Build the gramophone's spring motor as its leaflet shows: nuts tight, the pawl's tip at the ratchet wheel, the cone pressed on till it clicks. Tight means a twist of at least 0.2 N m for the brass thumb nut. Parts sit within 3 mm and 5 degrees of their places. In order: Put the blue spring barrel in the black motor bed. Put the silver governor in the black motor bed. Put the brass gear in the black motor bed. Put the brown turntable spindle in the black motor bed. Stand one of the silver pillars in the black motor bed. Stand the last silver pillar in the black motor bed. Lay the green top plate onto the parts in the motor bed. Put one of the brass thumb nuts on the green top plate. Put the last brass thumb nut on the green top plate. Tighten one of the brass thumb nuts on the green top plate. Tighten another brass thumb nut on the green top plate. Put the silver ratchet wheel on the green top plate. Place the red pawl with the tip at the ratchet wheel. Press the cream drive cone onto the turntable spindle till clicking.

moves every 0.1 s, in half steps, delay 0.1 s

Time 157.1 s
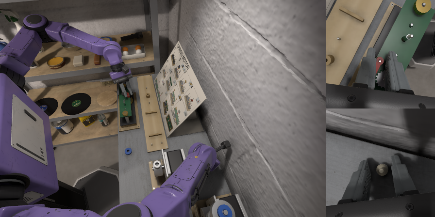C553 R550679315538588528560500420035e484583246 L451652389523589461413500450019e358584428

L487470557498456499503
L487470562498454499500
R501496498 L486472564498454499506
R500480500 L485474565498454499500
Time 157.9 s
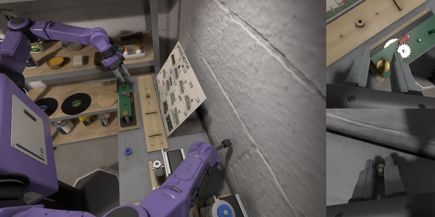C553 R549673315537588529560500420017e483580245 L446642410541588476450500414034e340587428

R426410545500482500500 L482480568498452499505
R408422556499482502500 L481482570500454500500
R399436564499482502500 L482484568500454500500
R391448568499482502500 L483486564501458498500
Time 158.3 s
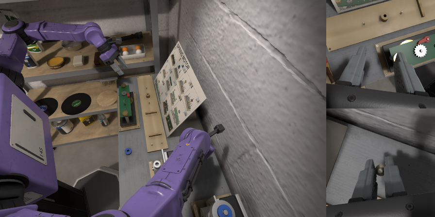C553 R538658322535588532568500426017e479570242 L443638421548587488476500403045e333589427

R388456571500482500500 L485490558501462498500
R387462570500480500500 L486496548501468498500
R386466571500480500500 L489502535501474498500
R384472570500480500500 L493504520
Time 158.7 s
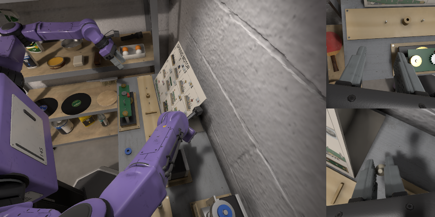C553 R520650334531588535575500434017e476562245 L440636432550587500499500400045e329591426

R383476571499482502500e479466547
R383480571499482502500e478468552 L499500504500498500500
R383484572500482503500e477474556
R383486572502482501500e478478557
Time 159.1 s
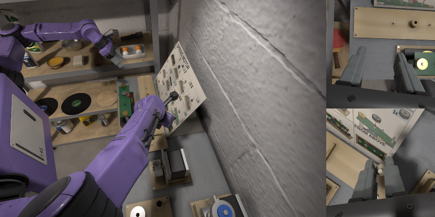C553 R500645346527588538582499443017e472556253 L440637434550586503506500400045e328592426

R382488573502480501500
R382490573500480500500
R382492573500480500500
R383496572500482500500
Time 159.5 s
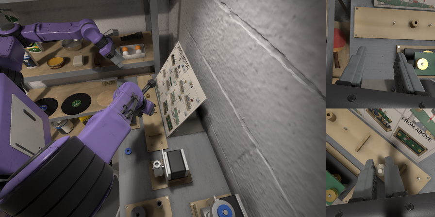C553 R480643358523588541588500452017e468552263 L439637434550586503506500400045e328592426

R384498570502482501500
R391500565502482501500
R402502558502484501500e467502564
R422510547500488500500
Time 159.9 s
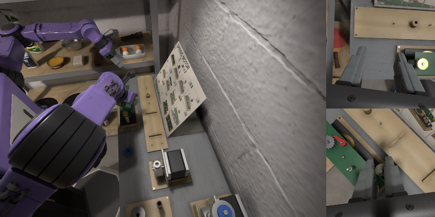C553 R460643371518588543592500462017e463552275 L439637434550586503506500400045e328592426

R442514535500490500500
R468512520
R485506508 L501500498
hold
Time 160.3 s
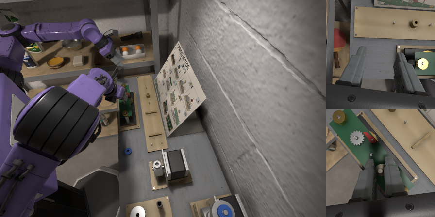C553 R448644378515589544595499468017e459553283 L439637434550586503506500400045e328592426

hold
hold
hold
R501502498
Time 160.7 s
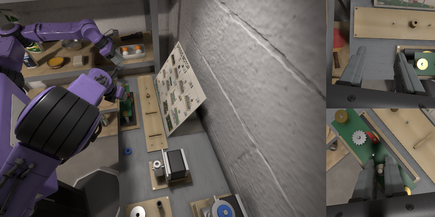C553 R448645378515588544595500468017e459553284 L440637434550586503506500400045e328592426

R503506497502500501500
R503510497
R501514498
R500514500
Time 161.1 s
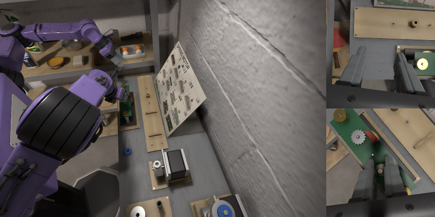C553 R448646377515588545595500468017e459553284 L440637434550586503506500400045e328592426

R500514500
R500512500
hold
hold
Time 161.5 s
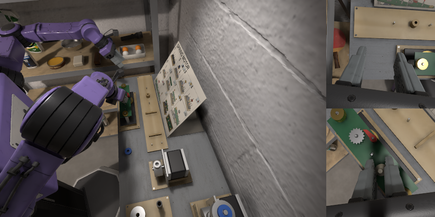C553 R448648378514588545595500468017e459554285 L439637434550586503506500400045e328592426

hold
R500506500
R500512500
R500516500
R500516500
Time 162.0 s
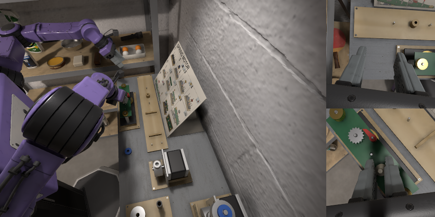C553 R448649378514588545595500468017e460555285 L439637434550586503506500400045e328592426

hold
R501516498
hold
hold
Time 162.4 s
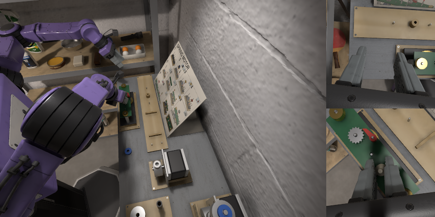C553 R448649378515588546595500469017e459555286 L439637434550586503506500400045e328592426

R501506498
R501500498
R501496498
R501492498
R500488500
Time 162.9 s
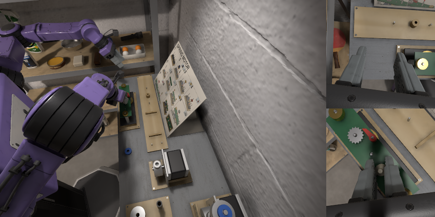C553 R448649378515588545595500469017e460555285 L439637434550586503506500400045e328592426

R498488499
R498490499
R500494500
hold
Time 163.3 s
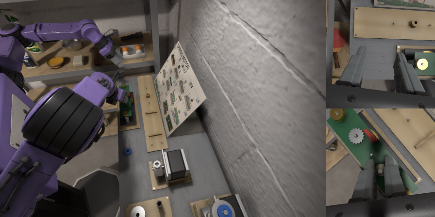C553 R448648378515588545595500468017e460554285 L440637434550586503506500400045e328592426

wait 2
R500498500
R500502500
R501506498
R500508497
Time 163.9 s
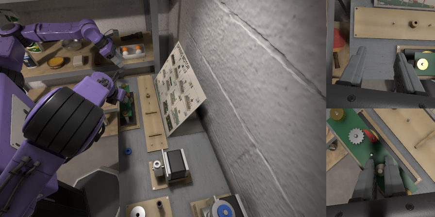C553 R448648378515588545595500468017e460554285 L440637434550586503506500400045e328592426

hold
hold
hold
hold
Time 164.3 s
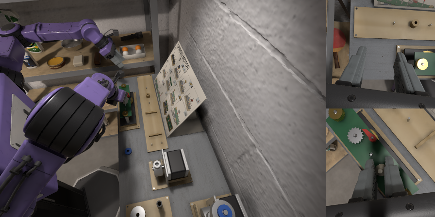C553 R448649378515588545595500468017e460555285 L440637434550586503506500400045e328592426

hold
hold
R500500500500500500511
hold
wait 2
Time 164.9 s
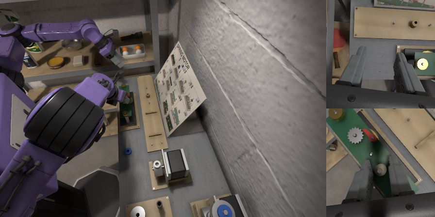C553 R448649378515588545595500468028e460555285 L440637434550586503506500400045e328592426

R498488499500502500500
R500466497500506500500
R506438490501514498500
R515416476501524498500e479452459
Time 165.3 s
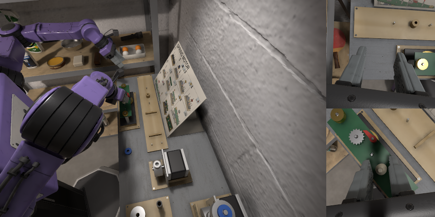C553 R448646377515588545594501466028e460554284 L440637434550586503506500400045e328592426

R529408456501532498500e478444442
R542414431500538500500e482444425
R554432410500540500504
R564454395500542500500
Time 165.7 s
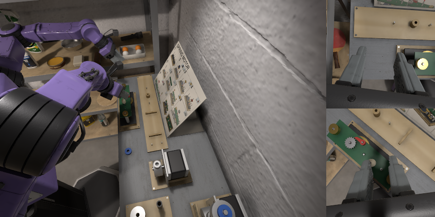C553 R454631369524588542586500450028e457545275 L439637434550586503506500400045e328592426

R570474389501542498508
R571490384500542500500
R570502382498542499505e488482417
R570512382498542499500e487486422
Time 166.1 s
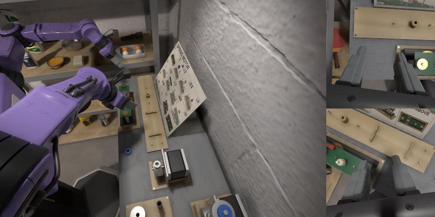C553 R465627351534587536572501430041e456540259 L440637434550586503506500400045e328592426

R569520383500542497504e487490429
R569526383500542497500e490496434
R565530391498540499500e493500442
R559532398498538499500e494502454
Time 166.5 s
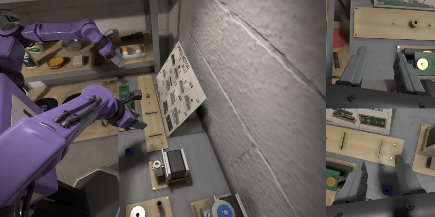C553 R477630331542586527553501415045e454538246 L439637434550586503506500400045e328592426

R551532415498532499500e497502466
R539532431498526499500
R527526452498520499500
hold
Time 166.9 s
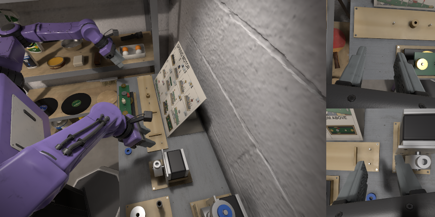C553 R485635317547586519537501407045e454539239 L440637434550586503506500400045e328592426

hold
hold
hold
hold
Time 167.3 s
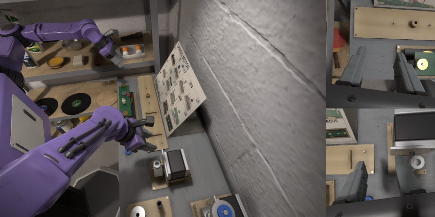C553 R487636315548586517533500406045e454539238 L440637434550586503506500400045e328592426

hold
hold
hold
hold
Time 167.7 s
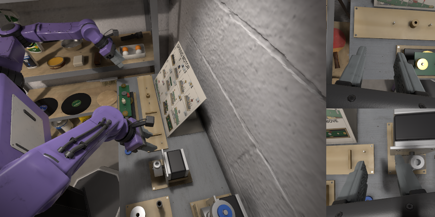C553 R487636315548586517533500406045e454539239 L440637434550586503506500400045e328592426

hold
hold
hold
hold
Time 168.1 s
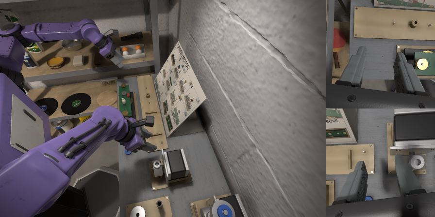C553 R487636315548586517533500406045e454539239 L440637434550586503506500400045e328592426

done
